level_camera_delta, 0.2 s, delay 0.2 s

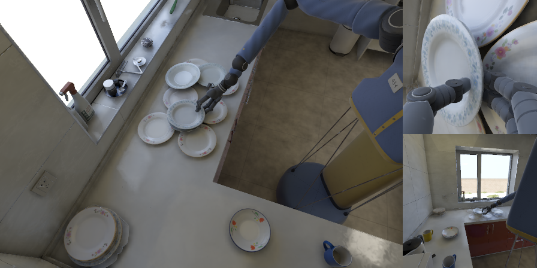R -38 1193 884, -70 64 -33, 58 77 27, 4, tips 0 -8 175, 15 19 177, -15 19 177. Base. Camera 1253, -2 86 51, 100 2 0

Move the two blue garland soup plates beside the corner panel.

R503482501494500514496t500520489i500480492m500480492 B500500500
